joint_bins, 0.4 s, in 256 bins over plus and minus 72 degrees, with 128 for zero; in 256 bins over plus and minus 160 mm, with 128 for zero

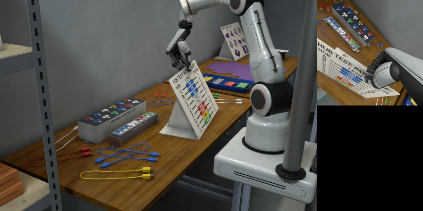R joints 33 24 79 -17 85 -71, 548 -298 1125, -46 -9 -88, 86 19 -47, 0, tips 22 54 177, 29 74 178, 6 74 178, -17 73 173, -39 73 155. Torso joints 577. Base. Camera -207 1162 1560, 49 -79 -36, -85 -53 1

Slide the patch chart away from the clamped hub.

129 125 132 128 126 129 0 128 128 128 128 128 128 128 128 128 128 128 128 128 128 128 128 128 128 128
